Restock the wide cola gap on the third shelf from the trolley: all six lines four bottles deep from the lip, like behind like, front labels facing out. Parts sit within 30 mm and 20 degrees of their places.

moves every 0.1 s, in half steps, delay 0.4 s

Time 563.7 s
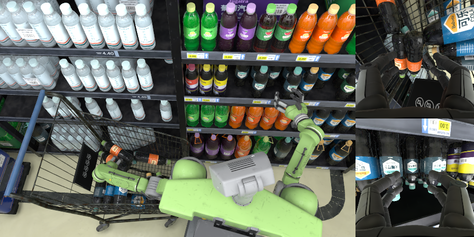C562 R608810439478525594403500477059t519463646i518538647m482537647r482463646e603853334 L383935397504590544455540421075t518546647i518455647m482454647r482546647e455871347

L504538518
L502530515
L501526513
L501522511
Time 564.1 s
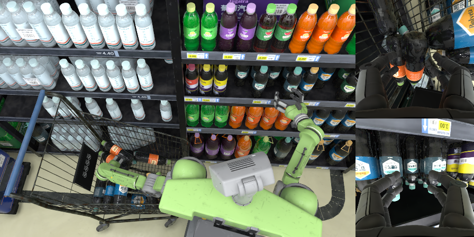C562 R608810439478525594403500477059t519463646i518538647m482537647r482463646e603853334 L384948403504590544455540421075t518546647i518455647m482454647r482546647e451869350

L503514505
hold
hold
L502500499t501502499i500499500
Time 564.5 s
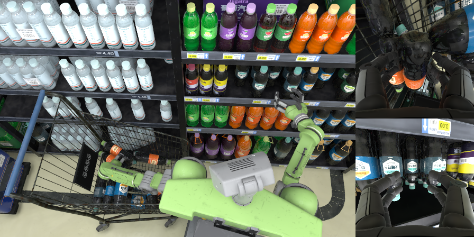C562 R608810439478525594403500477059t519463646i518538647m482537647r482463646e603853334 L384954407504590544454540421075t518545647i518455647m482454647r482546647e447866353

hold
hold
L501498498
Lt500499500r500499500
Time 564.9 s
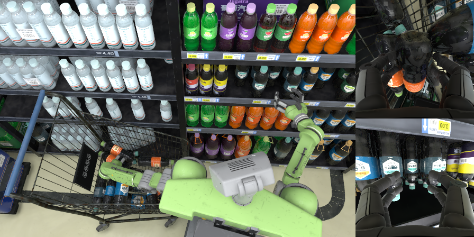C562 R608810439478525594403500477059t519463646i518538647m482537647r482463646e603853334 L384955407504590544455540421075t518545647i518455647m482454647r482546647e447866353

L500498500t500493501i500506500m500506500r500494500
L502500501t500488501i500512500m500512500r500488500
L502502501t500488500i500512500m500512500r500488500
Lt500488500i500507500m500507500r500488500
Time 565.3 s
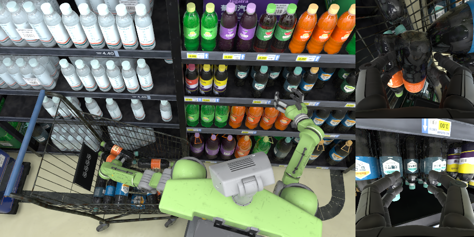C562 R608810439478525594403500477059t519463646i518538647m482537647r482463646e603853334 L384955407504590544455540421076t519547646i518454647m482454647r482546647e447866353

Lt500499500i500502500m500502500r500498500
Lt500486497i500524495m500524495r500477495
Lt500472490i500544484m500544484r500459485
Lt500464485i500554475m500554475r500449476
